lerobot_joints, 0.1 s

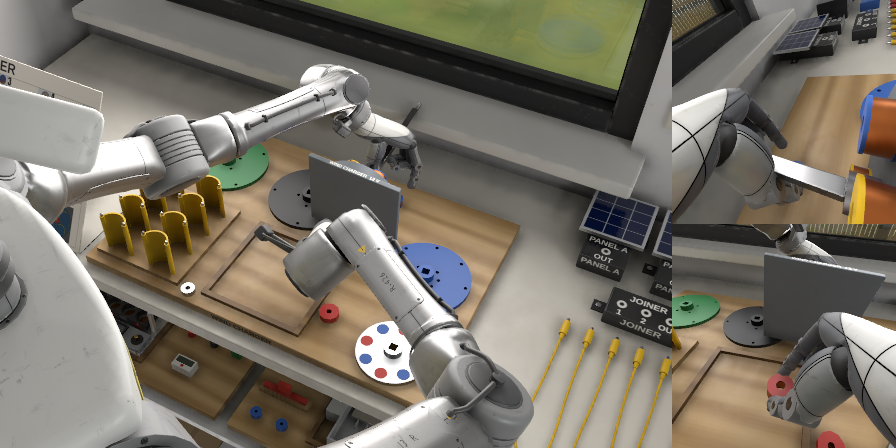R joints 61 8 -74 77 -150 45 -96, 523 275 92, -14 48 -86, 95 32 3, 14, tips 15 29 134, 17 70 135, 7 49 67, -11 46 60. L joints 45 31 -17 49 68 -59 -25, 783 342 67, -8 -25 -97, -91 42 -3, 26, tips 14 -21 134, 16 -80 136, 6 -47 81, -11 -43 71. Torso joints 827. Camera 39 -471 1086, 42 56 -72, 80 -60 0
{"right_j1.pos": 60.9, "right_j2.pos": 7.7, "right_j3.pos": -73.6, "right_j4.pos": 77.5, "right_j5.pos": -149.6, "right_j6.pos": 45.0, "right_j7.pos": -96.1, "right_grip.pos": 13, "right_thumb_x.pos": 15.1, "right_thumb_y.pos": 29.3, "right_thumb_z.pos": 134.0, "right_index_x.pos": 17.0, "right_index_y.pos": 69.9, "right_index_z.pos": 135.3, "right_middle_x.pos": 7.0, "right_middle_y.pos": 48.8, "right_middle_z.pos": 67.4, "right_ring_x.pos": -10.8, "right_ring_y.pos": 46.2, "right_ring_z.pos": 60.1, "left_j1.pos": 45.0, "left_j2.pos": 31.3, "left_j3.pos": -16.7, "left_j4.pos": 48.7, "left_j5.pos": 67.9, "left_j6.pos": -59.5, "left_j7.pos": -25.0, "left_grip.pos": 25, "left_thumb_x.pos": 13.8, "left_thumb_y.pos": -21.4, "left_thumb_z.pos": 134.1, "left_index_x.pos": 15.9, "left_index_y.pos": -80.1, "left_index_z.pos": 135.6, "left_middle_x.pos": 6.4, "left_middle_y.pos": -46.8, "left_middle_z.pos": 80.6, "left_ring_x.pos": -10.9, "left_ring_y.pos": -43.3, "left_ring_z.pos": 71.5, "t1.pos": 826.8}

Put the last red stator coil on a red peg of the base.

{"right_j1.pos": 61.3, "right_j2.pos": 8.8, "right_j3.pos": -73.6, "right_j4.pos": 78.7, "right_j5.pos": -148.5, "right_j6.pos": 45.0, "right_j7.pos": -96.6, "right_grip.pos": 0, "right_thumb_x.pos": 16.1, "right_thumb_y.pos": 52.4, "right_thumb_z.pos": 126.9, "right_index_x.pos": 20.1, "right_index_y.pos": 48.1, "right_index_z.pos": 127.4, "right_middle_x.pos": 6.9, "right_middle_y.pos": 48.4, "right_middle_z.pos": 67.8, "right_ring_x.pos": -10.8, "right_ring_y.pos": 45.6, "right_ring_z.pos": 60.6, "left_j1.pos": 44.7, "left_j2.pos": 30.7, "left_j3.pos": -17.0, "left_j4.pos": 48.1, "left_j5.pos": 67.3, "left_j6.pos": -58.4, "left_j7.pos": -24.4, "left_grip.pos": 22, "left_thumb_x.pos": 13.8, "left_thumb_y.pos": -24.7, "left_thumb_z.pos": 134.0, "left_index_x.pos": 15.7, "left_index_y.pos": -79.9, "left_index_z.pos": 135.6, "left_middle_x.pos": 6.2, "left_middle_y.pos": -46.9, "left_middle_z.pos": 80.9, "left_ring_x.pos": -10.9, "left_ring_y.pos": -44.1, "left_ring_z.pos": 69.2, "t1.pos": 826.3}
